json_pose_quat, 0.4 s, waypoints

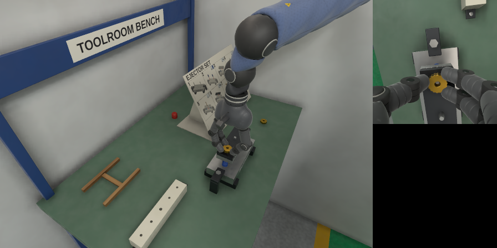R 646 -207 145, 0 0 -100, 100 -3 0, 16, tips 0 -19 176, 15 18 177, -15 21 177. Base. Camera 419 265 655, 50 -59 -63, -77 -64 -1
{"arm": {"position": [0.646, -0.207, 0.145], "rotation": [0.002, -0.717, -0.697, 0.000], "gripper": 0.016, "thumb": [0.000, -0.019, 0.176], "index": [0.015, 0.018, 0.177], "middle": [-0.015, 0.021, 0.177]}, "base": [0.000, 0.000, 0.000]}

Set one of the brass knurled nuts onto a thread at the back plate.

{"arm": {"position": [0.645, -0.209, 0.147], "rotation": [0.003, -0.646, -0.764, 0.000], "gripper": 0.023, "thumb": [0.000, -0.023, 0.176], "index": [0.015, 0.022, 0.177], "middle": [-0.015, 0.025, 0.177]}}
